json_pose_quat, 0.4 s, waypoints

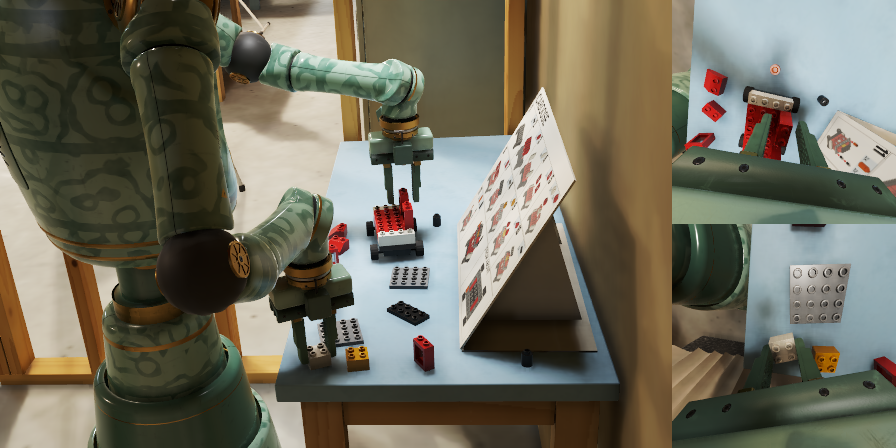R 185 -230 761, 1 0 -100, 100 -7 1, 31. L 484 77 821, 0 0 -100, 94 -35 0, 35. Base. Camera -141 -1210 1440, 32 85 -42, 92 -39 -8
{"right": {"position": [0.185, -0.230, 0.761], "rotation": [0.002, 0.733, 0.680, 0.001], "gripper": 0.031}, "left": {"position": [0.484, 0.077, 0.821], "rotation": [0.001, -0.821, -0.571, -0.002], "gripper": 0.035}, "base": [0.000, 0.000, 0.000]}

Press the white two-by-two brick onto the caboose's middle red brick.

{"right": {"position": [0.186, -0.230, 0.761], "rotation": [0.003, 0.733, 0.680, 0.002], "gripper": 0.000}, "left": {"position": [0.484, 0.077, 0.825]}}
